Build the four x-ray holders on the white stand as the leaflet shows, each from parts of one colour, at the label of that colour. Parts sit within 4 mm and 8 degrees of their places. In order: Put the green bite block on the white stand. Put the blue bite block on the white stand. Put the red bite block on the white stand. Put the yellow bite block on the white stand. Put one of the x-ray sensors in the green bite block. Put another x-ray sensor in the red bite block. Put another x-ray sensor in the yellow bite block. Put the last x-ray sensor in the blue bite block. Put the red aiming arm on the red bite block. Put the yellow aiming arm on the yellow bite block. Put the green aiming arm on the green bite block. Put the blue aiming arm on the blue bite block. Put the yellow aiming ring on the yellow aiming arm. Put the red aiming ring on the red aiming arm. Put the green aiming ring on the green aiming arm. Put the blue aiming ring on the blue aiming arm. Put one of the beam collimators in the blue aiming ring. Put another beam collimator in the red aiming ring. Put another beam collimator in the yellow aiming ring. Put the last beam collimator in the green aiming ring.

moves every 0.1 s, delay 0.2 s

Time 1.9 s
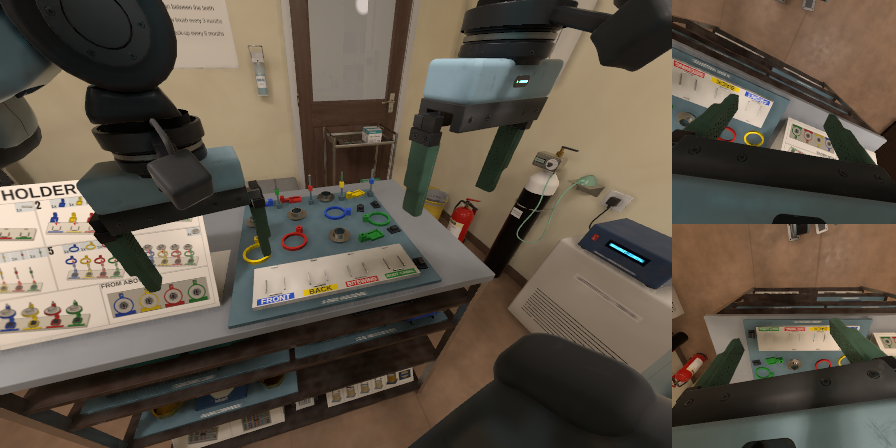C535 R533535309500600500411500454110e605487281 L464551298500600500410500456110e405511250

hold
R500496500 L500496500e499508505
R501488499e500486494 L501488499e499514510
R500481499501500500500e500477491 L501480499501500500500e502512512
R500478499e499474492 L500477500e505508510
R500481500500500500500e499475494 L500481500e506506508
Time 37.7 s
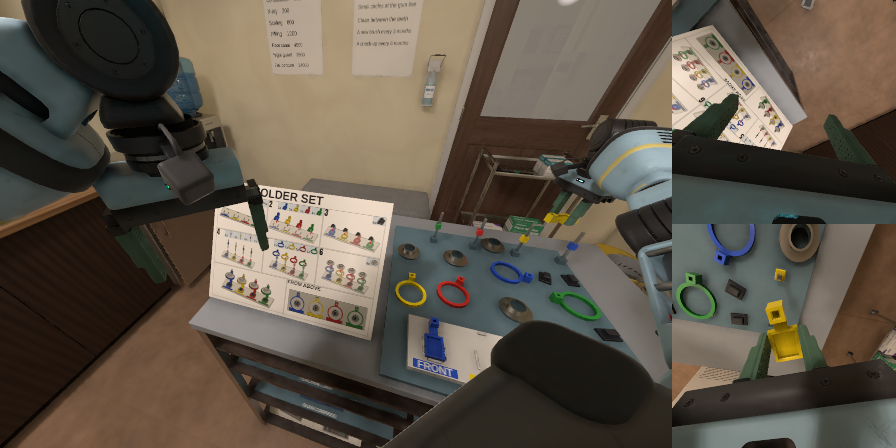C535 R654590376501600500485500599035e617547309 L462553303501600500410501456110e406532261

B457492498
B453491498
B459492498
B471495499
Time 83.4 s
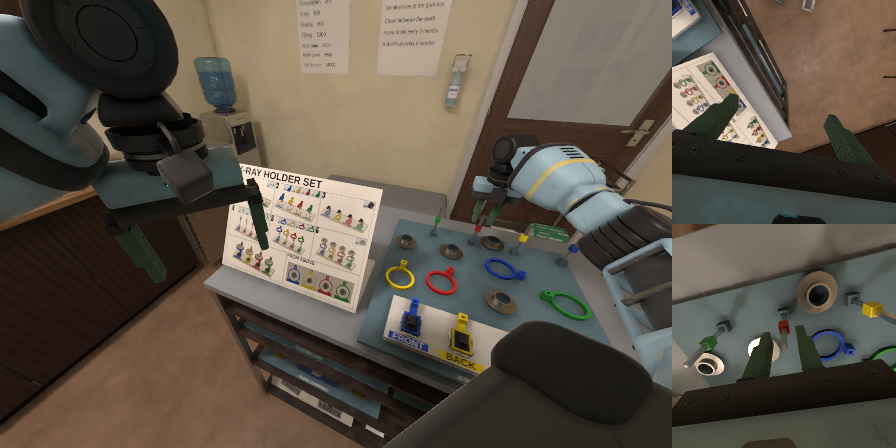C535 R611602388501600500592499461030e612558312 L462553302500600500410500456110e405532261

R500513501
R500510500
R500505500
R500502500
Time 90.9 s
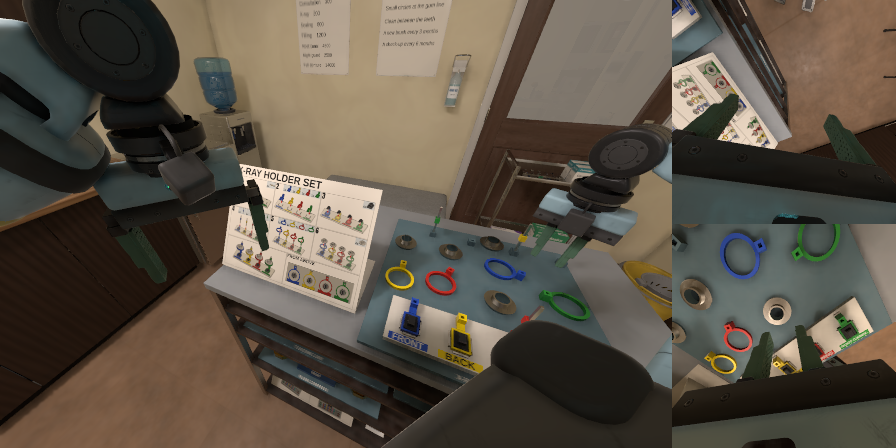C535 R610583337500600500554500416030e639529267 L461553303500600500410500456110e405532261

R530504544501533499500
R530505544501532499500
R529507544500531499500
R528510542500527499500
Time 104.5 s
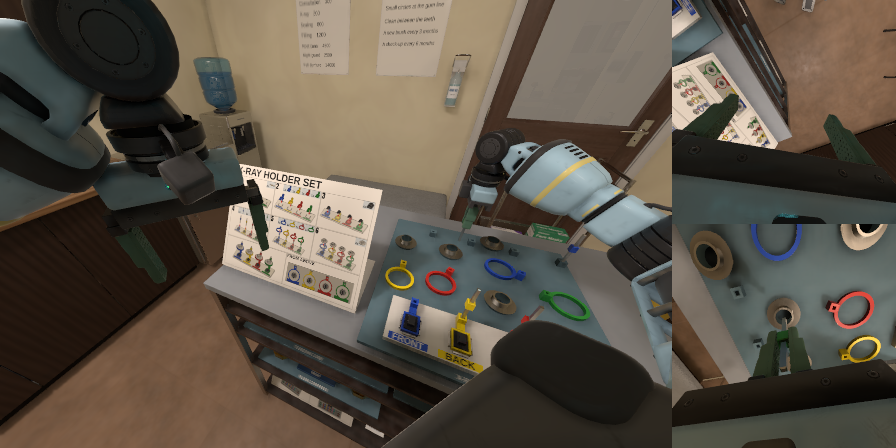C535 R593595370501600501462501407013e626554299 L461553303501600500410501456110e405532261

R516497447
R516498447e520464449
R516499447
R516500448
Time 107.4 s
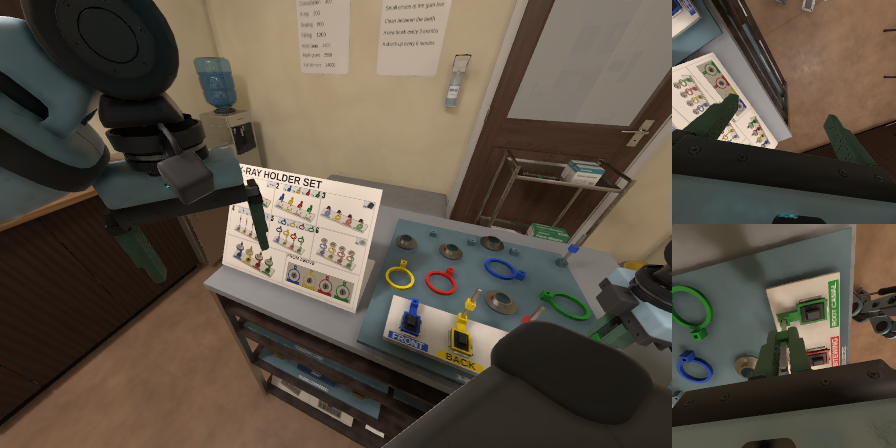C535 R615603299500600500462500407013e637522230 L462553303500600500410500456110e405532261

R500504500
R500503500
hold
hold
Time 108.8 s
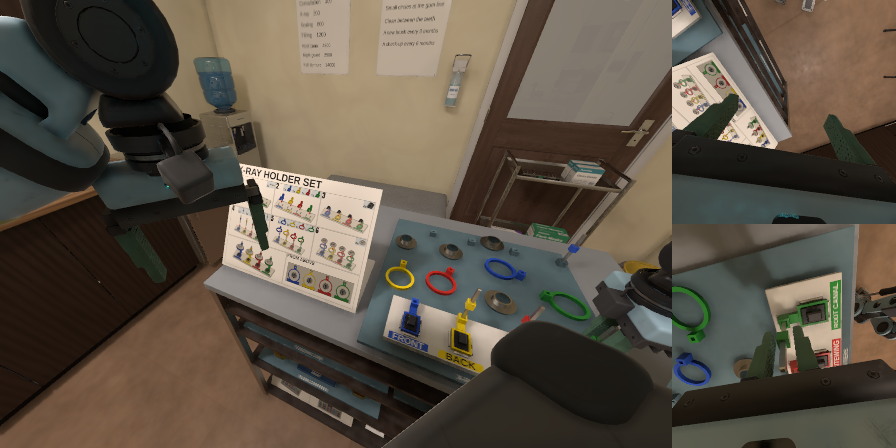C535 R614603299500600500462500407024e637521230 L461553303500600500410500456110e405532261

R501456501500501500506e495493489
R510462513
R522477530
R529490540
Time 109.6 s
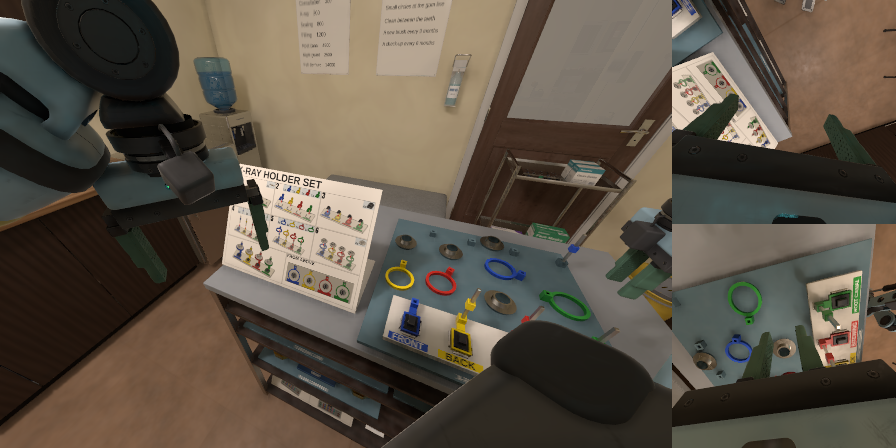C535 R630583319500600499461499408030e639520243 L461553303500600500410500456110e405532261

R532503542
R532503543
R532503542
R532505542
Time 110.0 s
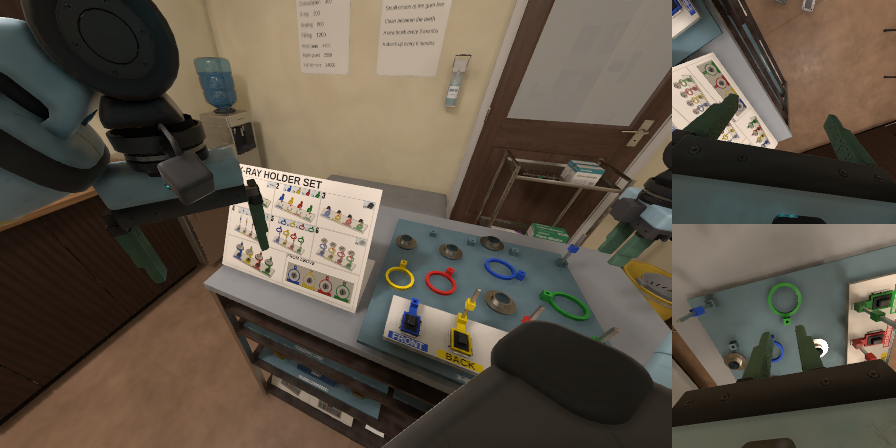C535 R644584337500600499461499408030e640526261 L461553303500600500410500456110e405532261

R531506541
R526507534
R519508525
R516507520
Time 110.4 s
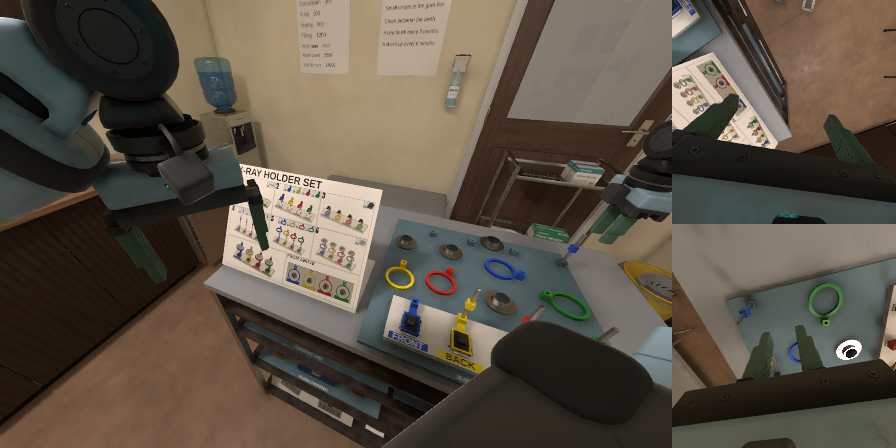C535 R657586354500600499461499408030e636537280 L461553303500600500410500456110e405532261

R516506519
R513512517
R509523514
R507528511500500499500
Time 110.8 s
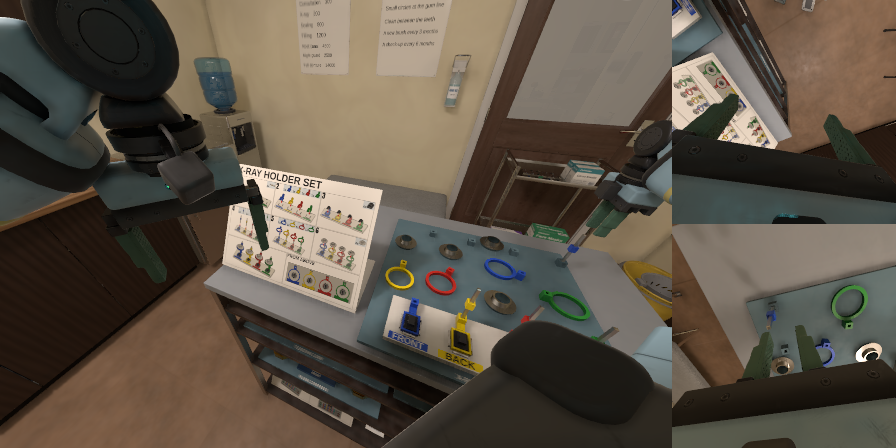C535 R663589362500600499461499408030e629550295 L461553303500600500410500456110e405532261

R505525506
R502518502
R501509500
hold
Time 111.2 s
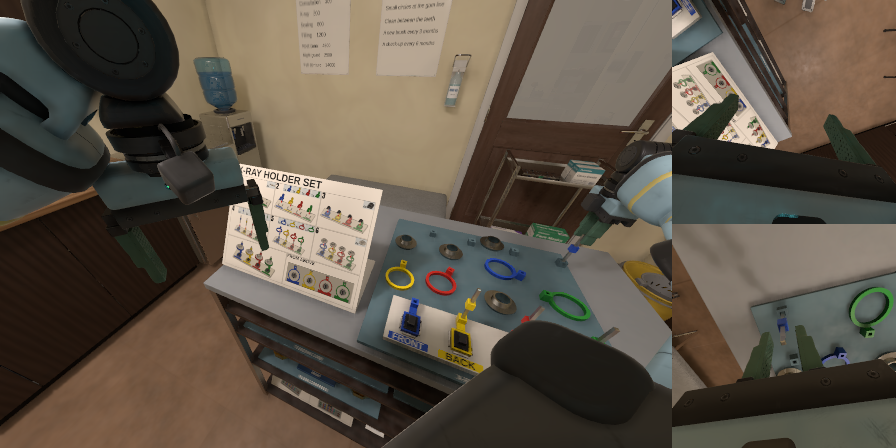C535 R665600365500600499461499408030e625554300 L461553303500600500410500456110e405532261

hold
R499505502
R499510502
R499514501e501502500
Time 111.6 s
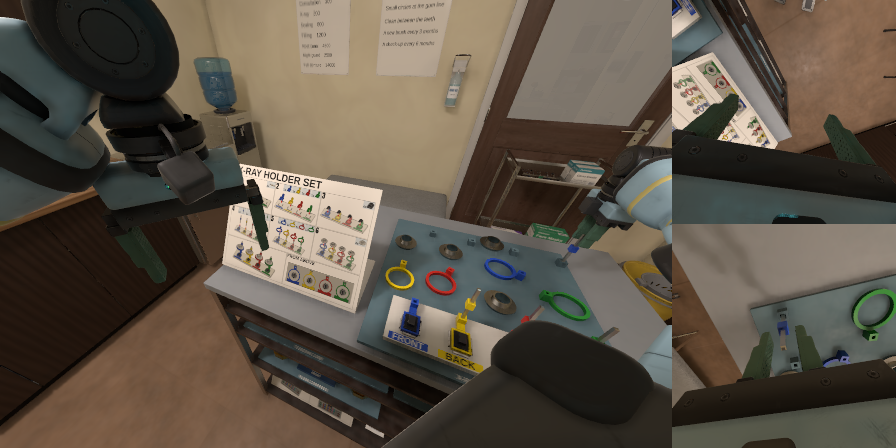C535 R665601365501600499461500408030e626555300 L461553303500600500410501456110e405532261

R500515500e502501499
R501513500
R500509500
R500505500
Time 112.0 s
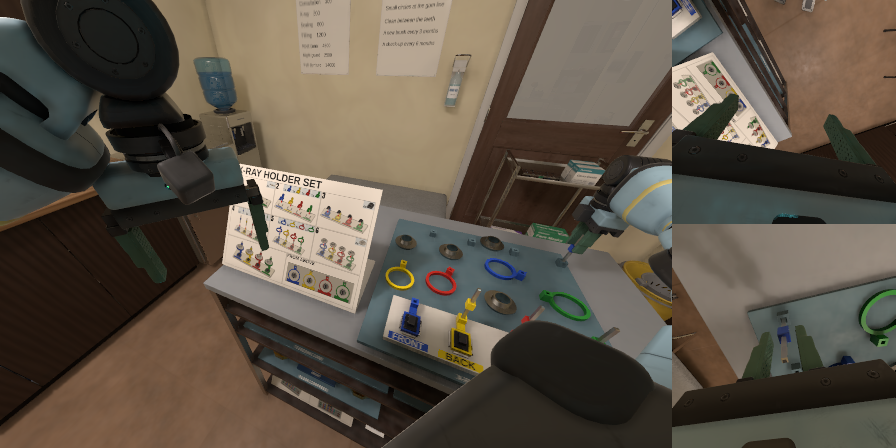C535 R665607365501600499461500408030e626555299 L461553303500600500410500456110e405532261

hold
hold
R499500501500500500478
hold
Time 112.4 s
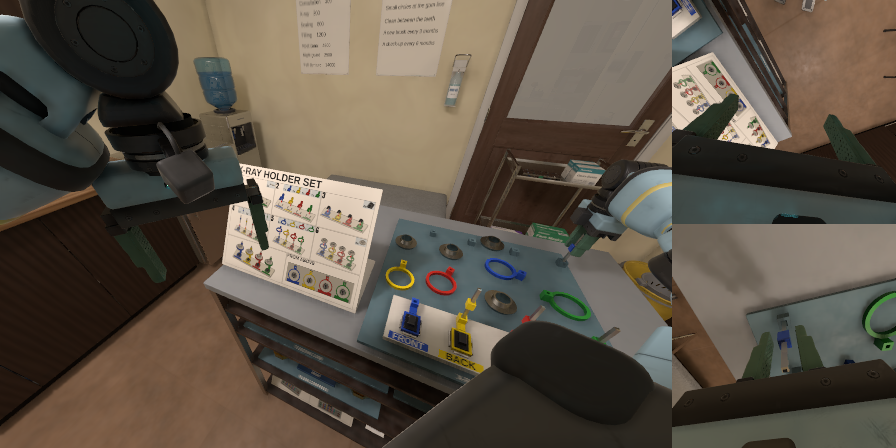C535 R665609365501600499461500408030e626556299 L462553303500600500410500456110e405532261

R500501500
hold
hold
R501500500500500500494
hold
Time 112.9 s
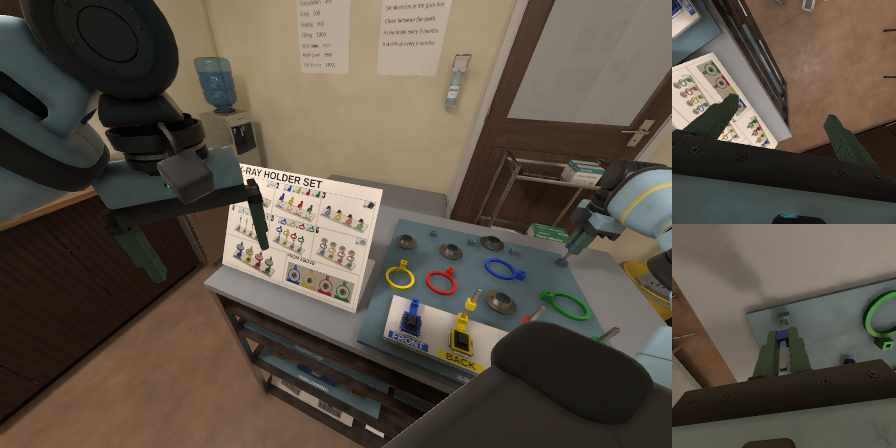C535 R665609365501600499461500408013e626556299 L462553303500600500410501456110e406532261

hold
R500488500
R498476499
R489475496
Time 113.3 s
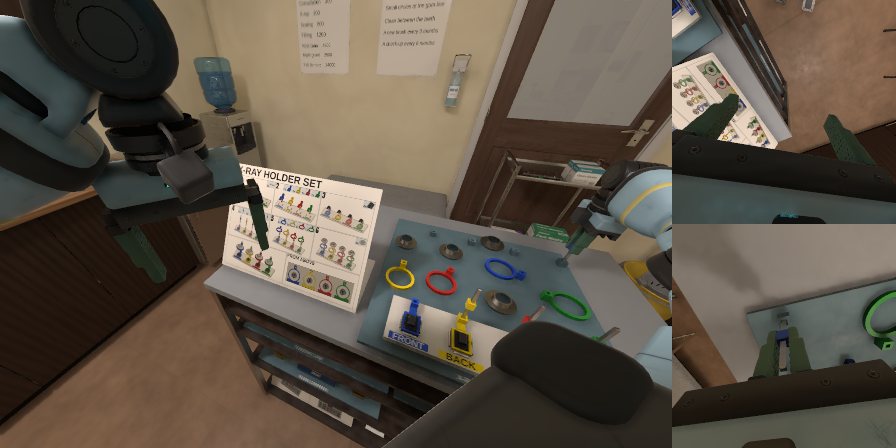C535 R665608365501600499461499408013e626555299 L462553302500600500410500456110e405532261

R478480493
R471484491
R462487489e515467472
R454491486
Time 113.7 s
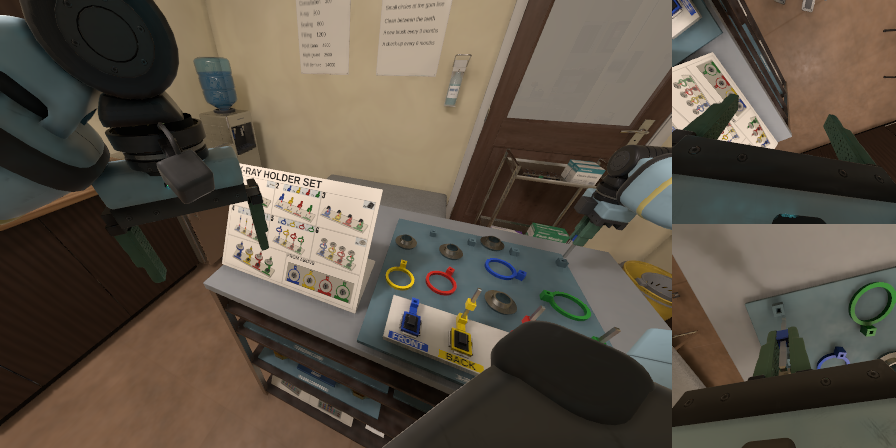C535 R659598363502600500461500408013e632547290 L462553303500600500410500456110e405532261

R451494483
R449495482499500501500
R449495483
R449496484
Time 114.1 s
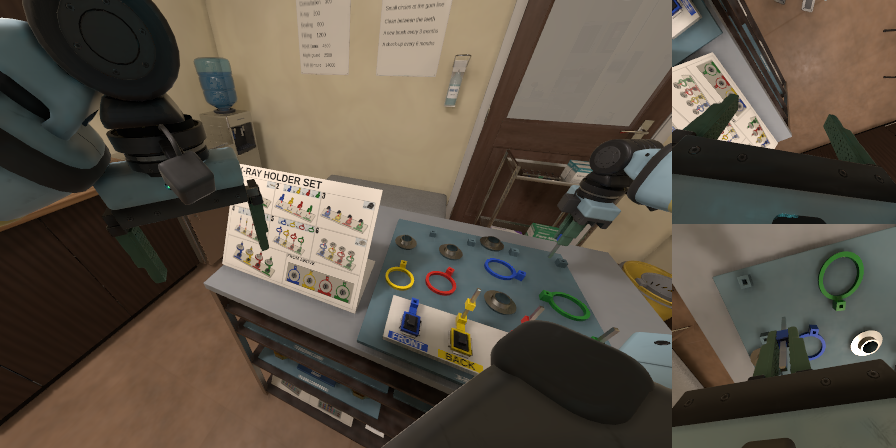C535 R639595357501600500461500408013e636535280 L461553303500600500410500456110e405532261

R449497485
R449497485
R450498484
R450498484
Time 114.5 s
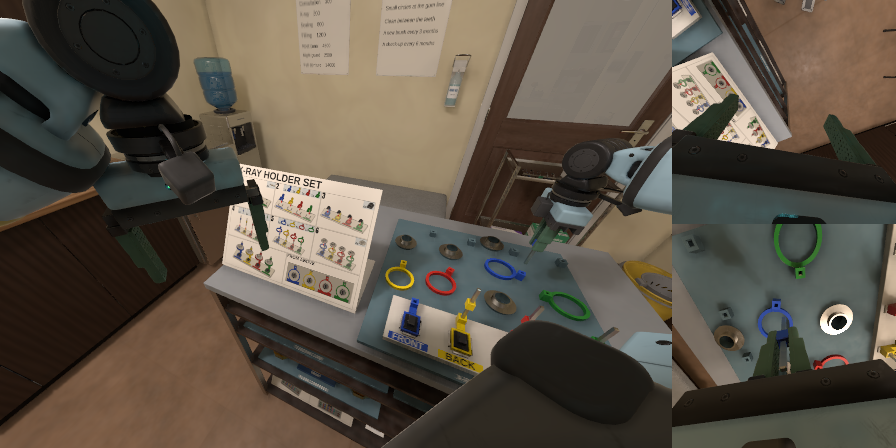C535 R616593351501600499461500408013e636531277 L461553303500600500410500456110e405532261

R449499484
R449500485
R450500485
R450500484
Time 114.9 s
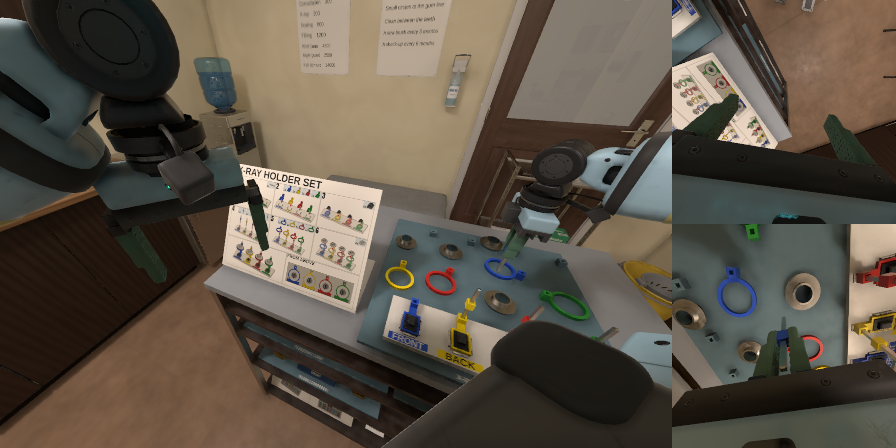C535 R594593344501600500461500408013e636534281 L461553303500600500410500456110e405532261

R450501484
R451502485
R451503485e479545533
R451503485e471541535
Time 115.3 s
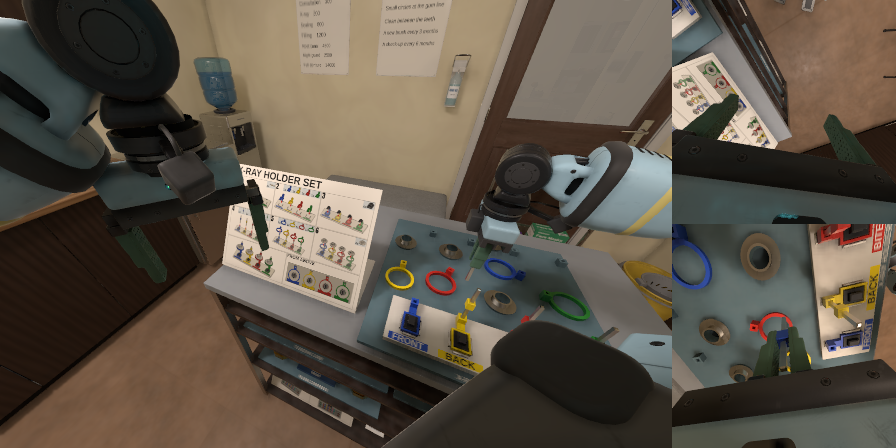C535 R571593337500600500461500408013e631549292 L461553303500600500410500456110e405532261

R456503487e470532531
R463506488500500500500e474520524
R475508492e483511515
R486509495e492504507
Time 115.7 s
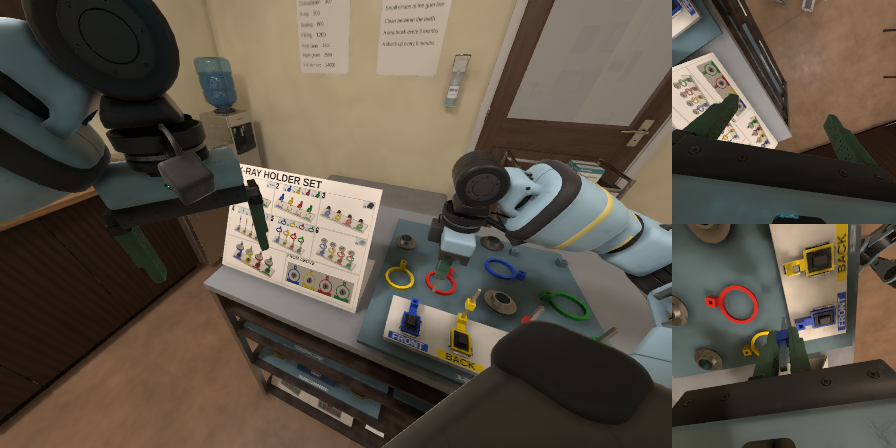C535 R551595331500600500461500408013e618563306 L461553303500600500410500456110e405532261

R494506498
hold
hold
hold
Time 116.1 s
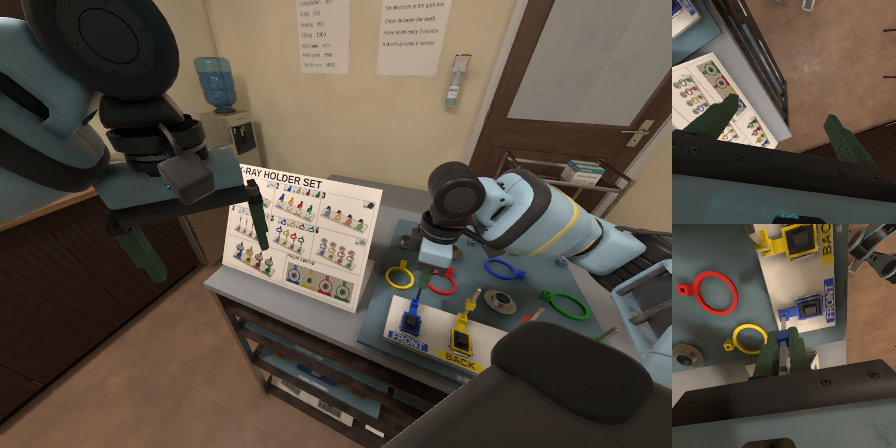C535 R545598329500600500461500408013e616565308 L461553303500600500410500456110e405532261

hold
R500502500
R500504500501500501500
R500505500
R500504500
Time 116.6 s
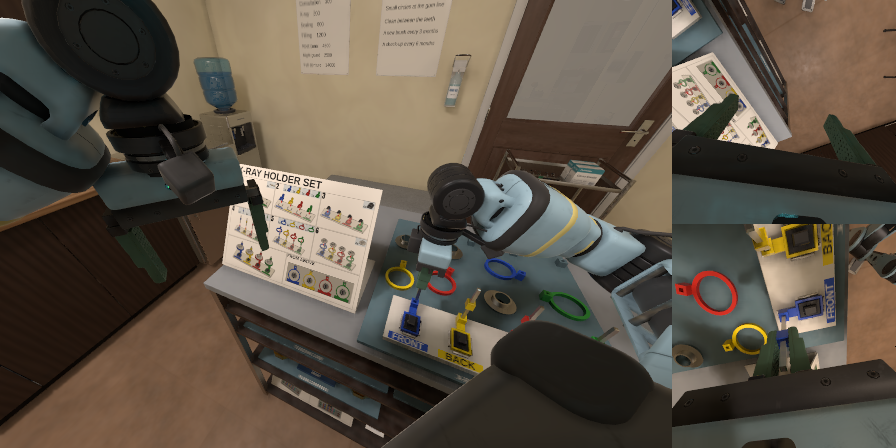C535 R545598329499600500461500408013e617565307 L461553303500600500410500456110e405532261

R500504500
R500505500
R500505500
R500505500
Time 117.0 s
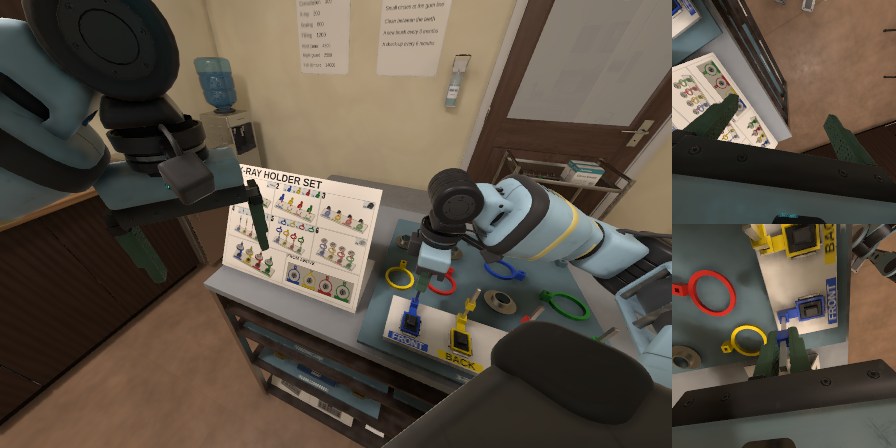C535 R545600329499600501461500408013e617565307 L461553303500600500410500456110e405532261

R500505500
R500505500
R500505501
R500505501
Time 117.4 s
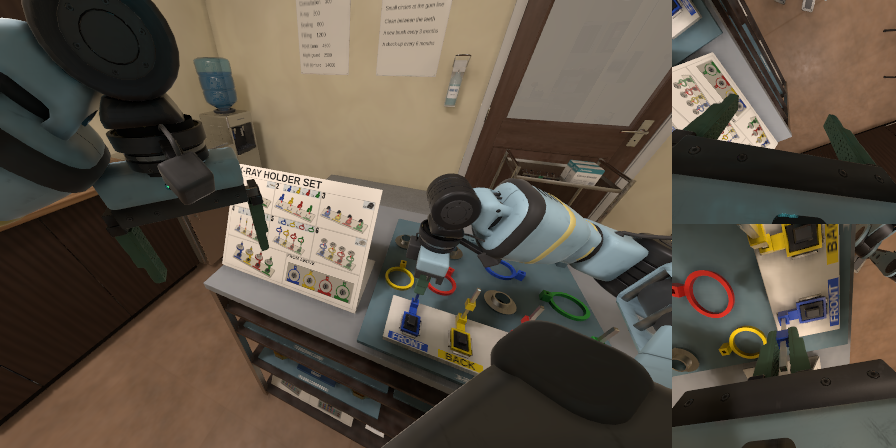C535 R545603329499600500461500408013e617565306 L461553303500600500410500456110e405532261

R500504500
R500504500
hold
hold
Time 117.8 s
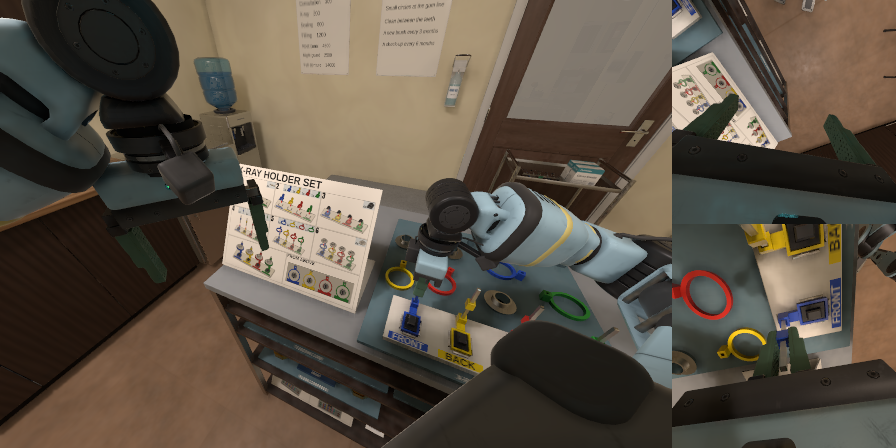C535 R545605329499600500461500408013e618566306 L461553303500600500410500456110e405532261

R500501500500500500511
hold
hold
hold
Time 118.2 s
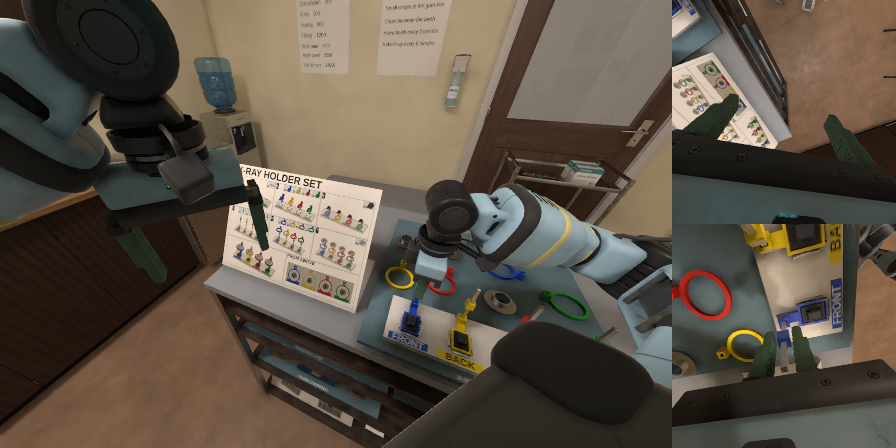C535 R545605329499600500461500408024e618566306 L461553303500600500410500456110e405532261

R500497500
R500486500
R500472500
R501461502e495488508
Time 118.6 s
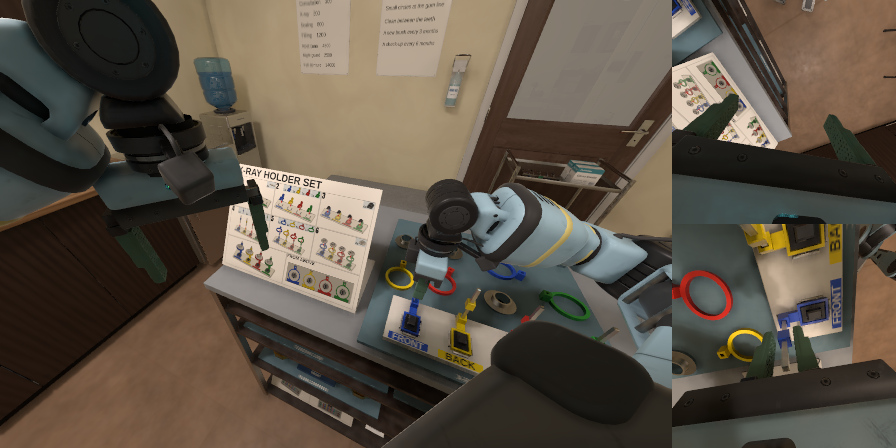C535 R545602329499600500461500408024e617565306 L461553303500600500410500456110e405532261

R501457507500500500508e493480510
R502475524499500499500e493482510
R503499543e491493509
R504514551
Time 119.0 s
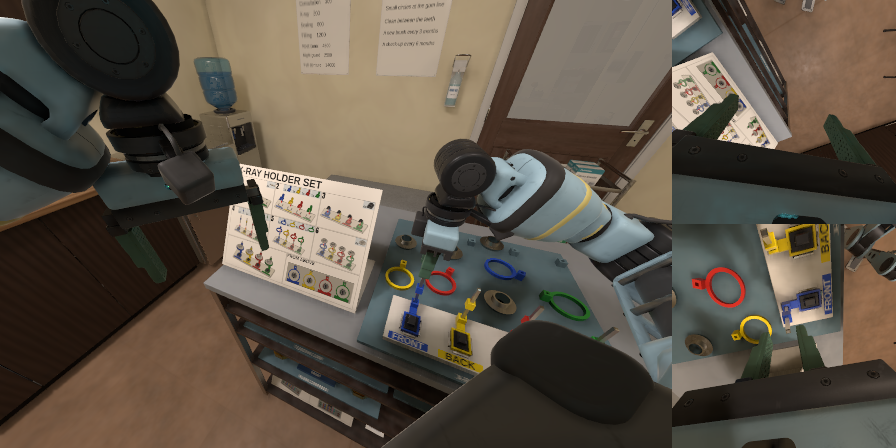C535 R546587334499600500461500408032e615558310 L462553303500600500410501456110e405532261

R504521550500501500500
R504530544
R503536539
R502538528
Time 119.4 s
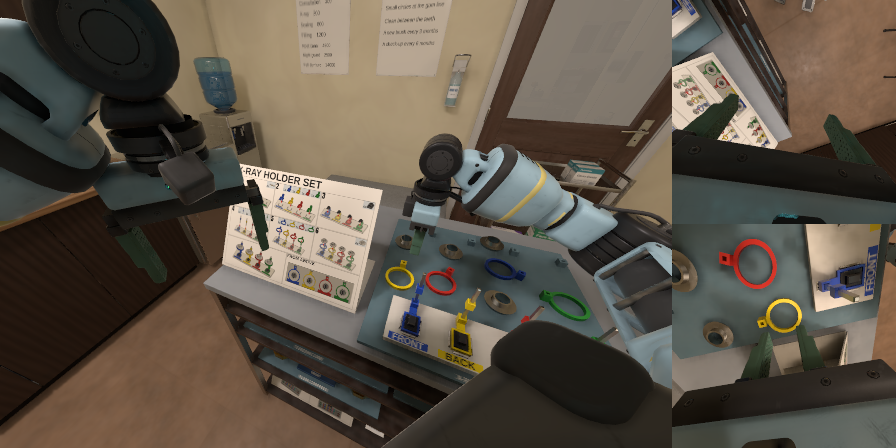C535 R548596355500600499460499408032e609561314 L461553303500600500410500456110e405532261

R502539517501501499500
R501531507
R500522502
R500512500
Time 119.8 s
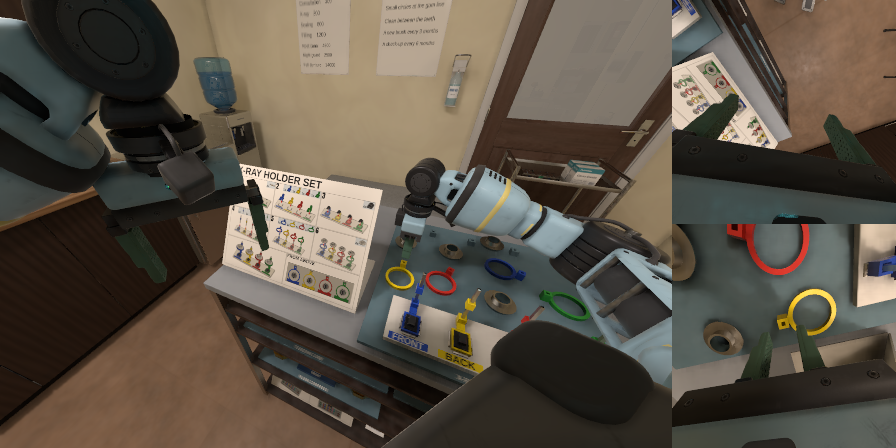C535 R549611363500600499460499409032e607567315 L461553303500600500410500456110e405532261

hold
hold
hold
R500504500
R500508500
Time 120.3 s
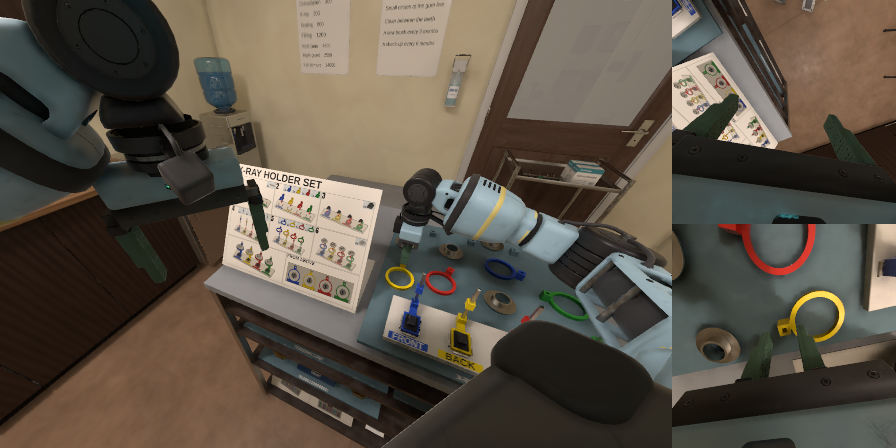C535 R549614364500600500460500409032e607568314 L461553303500600500410500456110e405532261

R500511500
R499511500
R500510500
R500507500
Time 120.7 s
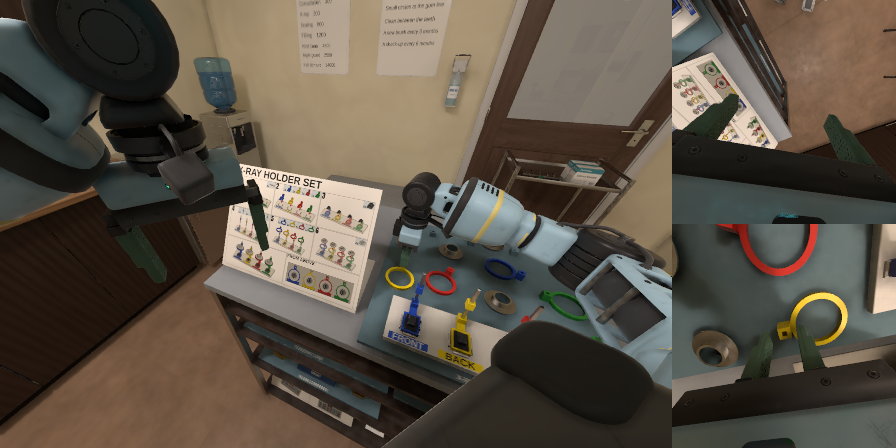C535 R549618364500600500460500409032e607569314 L461553303500600500410500456110e405532261

R500504500
R500502500
hold
R500500500500500501477
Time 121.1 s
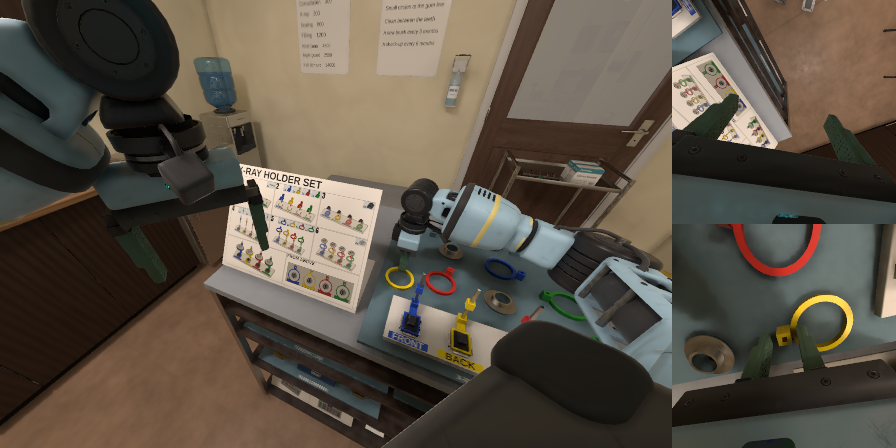C535 R549620363500600500460500408032e607570314 L461553303500600500410500456110e405532261

hold
hold
hold
hold
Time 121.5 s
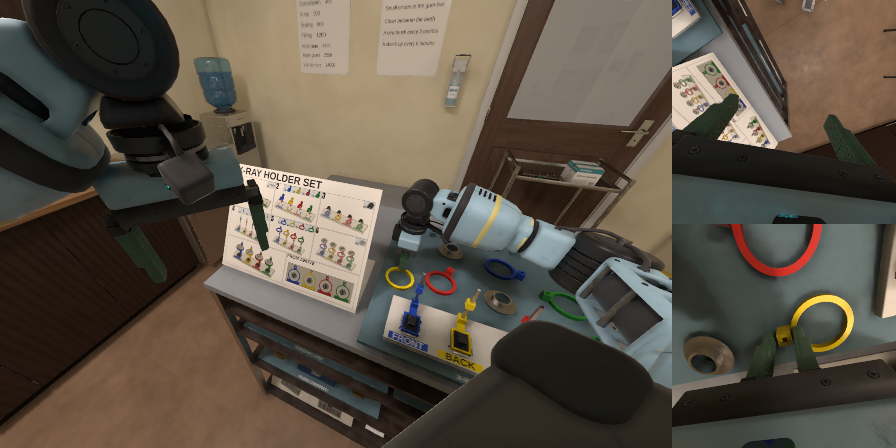C535 R548620363500600500460500408016e607570314 L461553303500600500410500456110e405532261

hold
R500487500
R500473500
R502461499
R505455496e503483502
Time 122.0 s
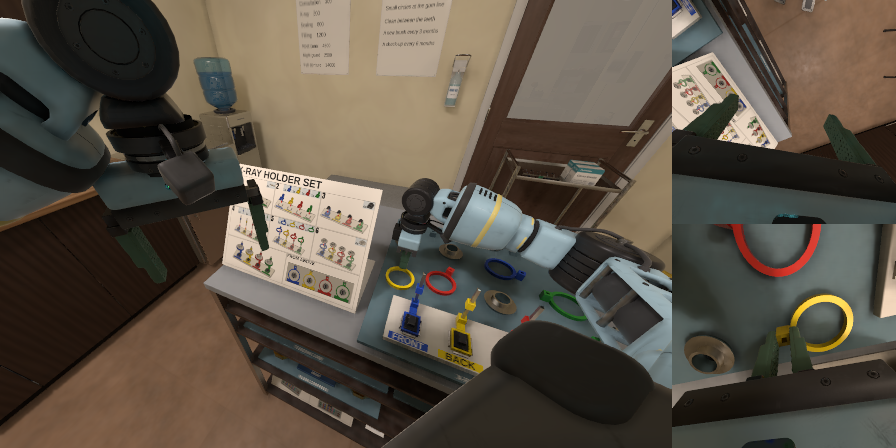C535 R548616364499600500460500409015e607568314 L461553303500600500410500456110e405532261

R514455489e512480496
R524461481499499499500
R529468473
R529473467
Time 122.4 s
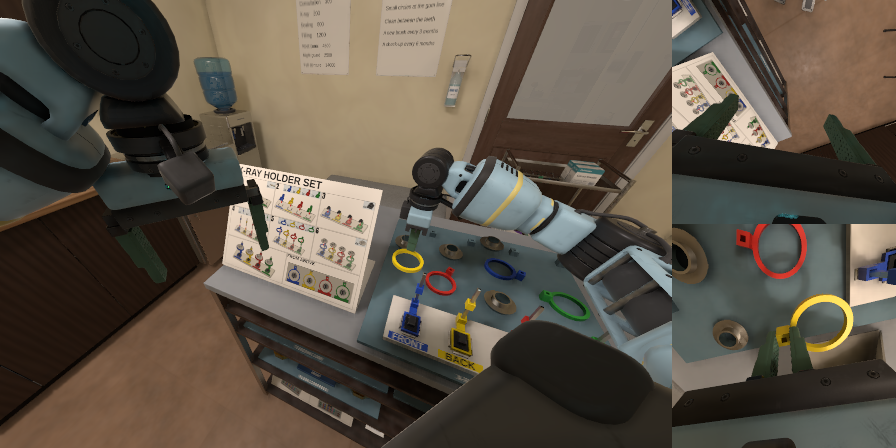C535 R553598360500600500460500408015e613560312 L462553303501600500410501456110e406532261

R526479462
R523483457500499500500
R517487454
R511490452
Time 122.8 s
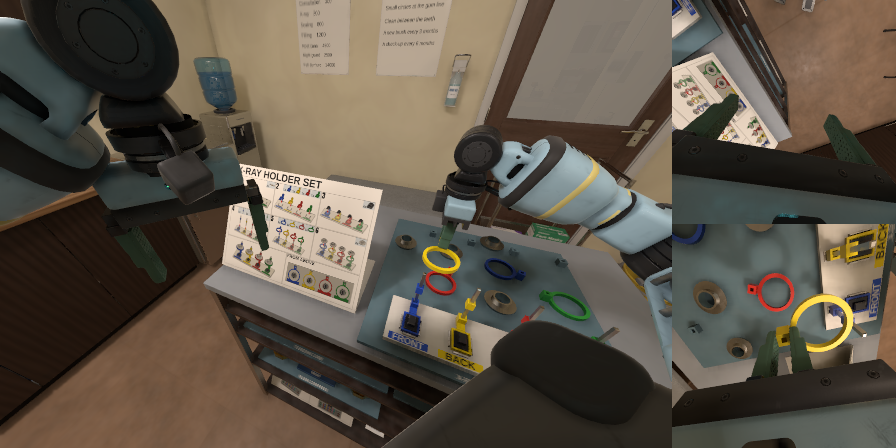C535 R565586345500600500461500408015e626552299 L461553303501600500410501456110e405532261

R505495455
R501500461
R499505474
R499508486
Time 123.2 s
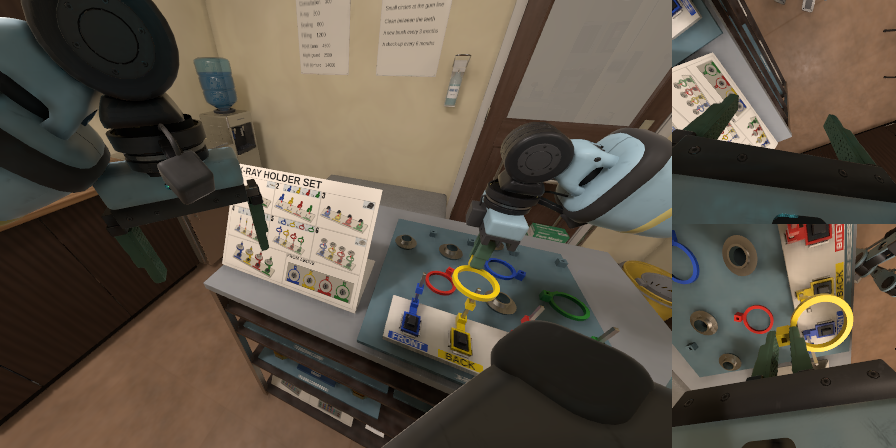C535 R569583325500600501461501408015e634544286 L461553303501600500410501456110e405532261

R499506494
hold
hold
hold
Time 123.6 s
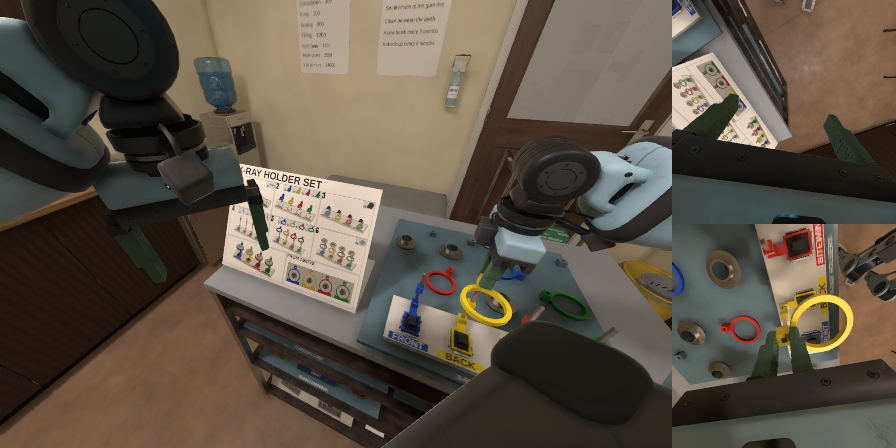C535 R568585319500600500461500408015e636542283 L461553303500600500410500456110e405532261

R500501500
R500503500
R500504500500501501500
R500505500
R500505500
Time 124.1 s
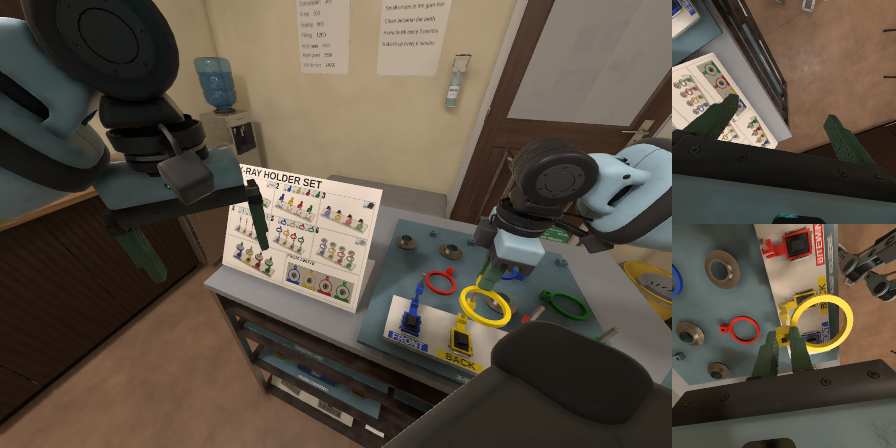C535 R568586319499600500461499408015e636542283 L461553303500600500410500456110e405532261

R500505500
R500505500
R500505500
R500505500
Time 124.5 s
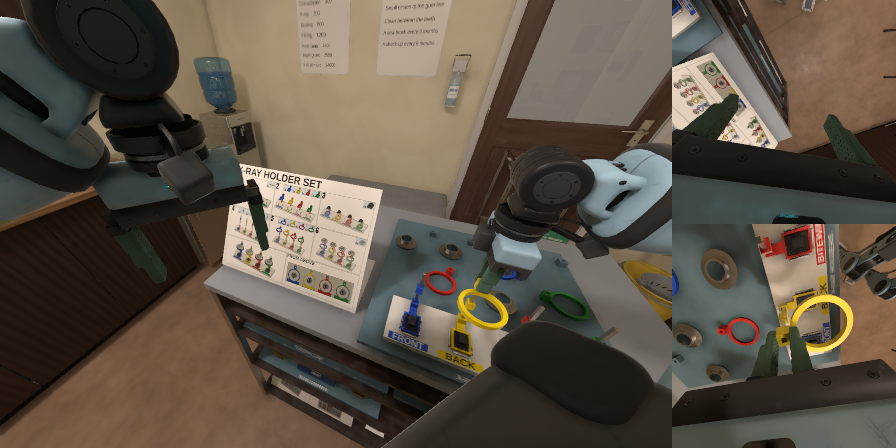C535 R568588319499600500460499408015e636541282 L461553303500600500410500456110e405532261

R500505500
R500505500
R500505500
R500505500
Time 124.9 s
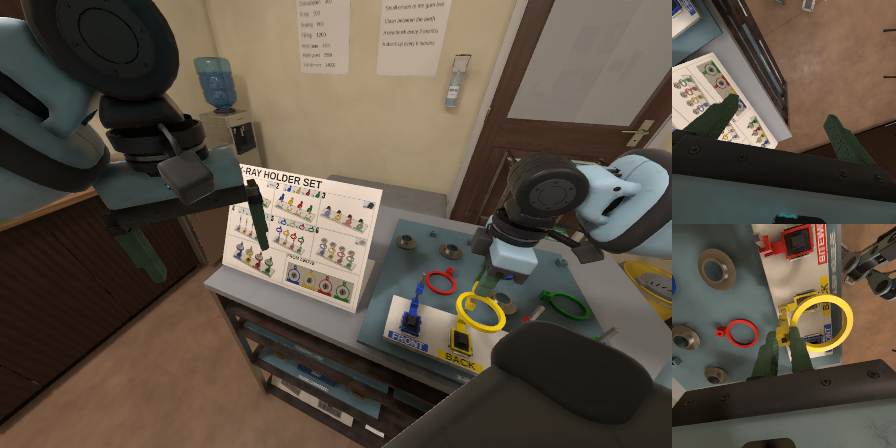C535 R568591319499600500460499408015e636541282 L461553303500600500410500456110e405532261

R500504500
R500504500
R500505500
R500505500
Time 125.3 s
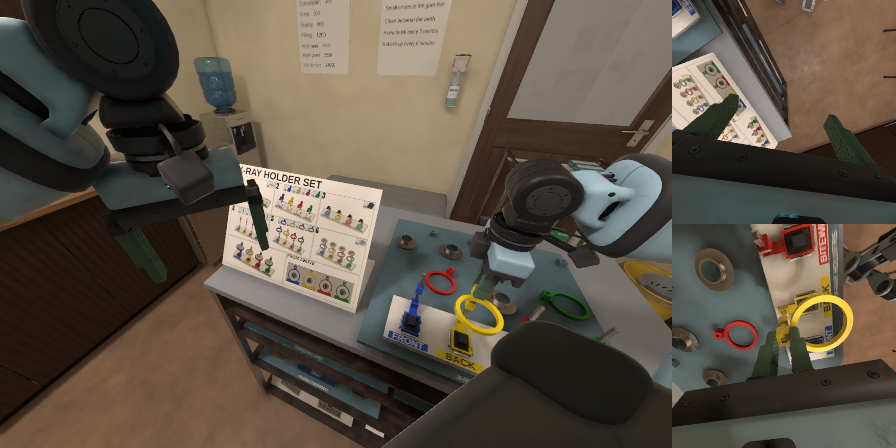C535 R569593319499600500460499408015e636541281 L461553303500600500410500456110e405532261

R500505500
R500505500
R500505500
R499505500
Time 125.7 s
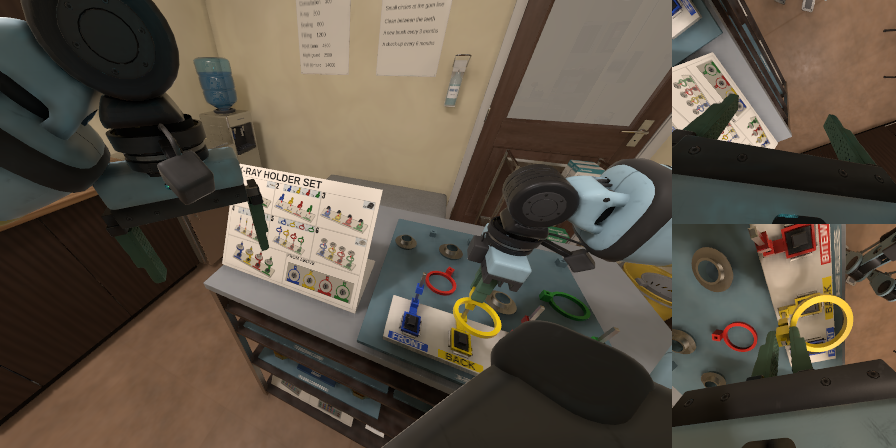C535 R569595319499600500460499408015e636541281 L461553303500600500410500456110e405532261

R500505500
R500504500
hold
hold
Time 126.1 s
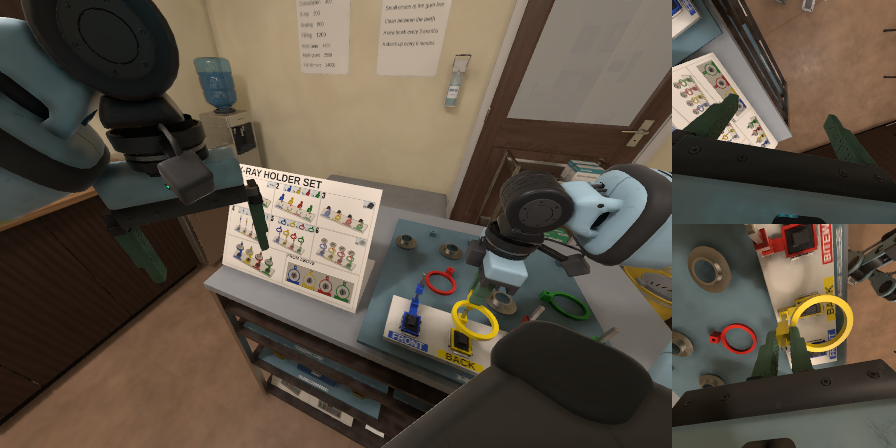C535 R569597319499600500460499408015e636541281 L461553303500600500410500456110e405532261

R500501500500500500511
hold
hold
hold
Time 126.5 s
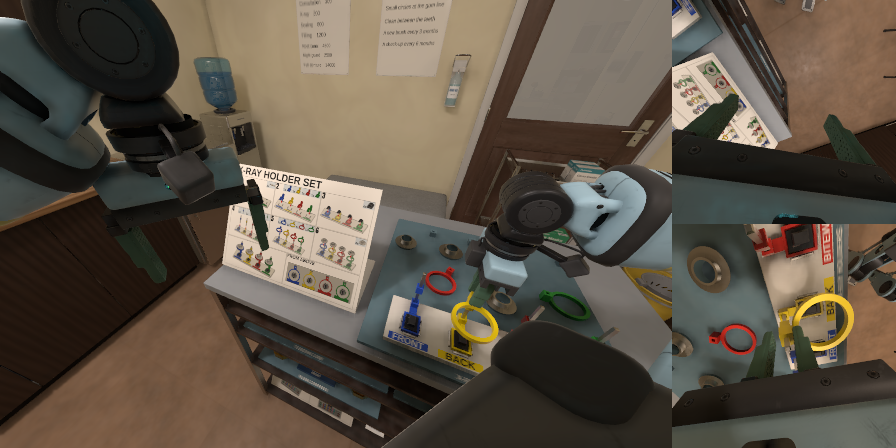C535 R568597319499600500460499408026e636541281 L461553303500600500410500456110e405532261

R500493500e500506501
R500481500e499505502
R502475507500501500500
R506477519499504500500
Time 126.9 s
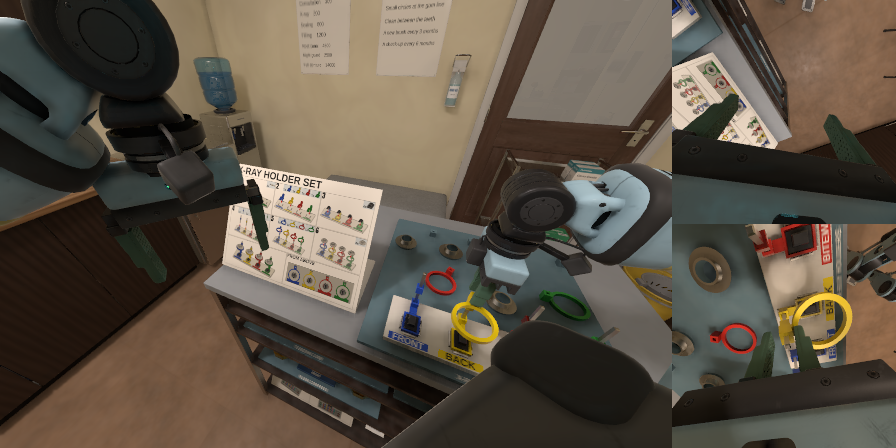C535 R568593319499600500460499408026e636543282 L461553303500600500410500456110e405532261

R509487533499508500506
R511501542500512499500
R512513546500514499500
R513520546500516500500
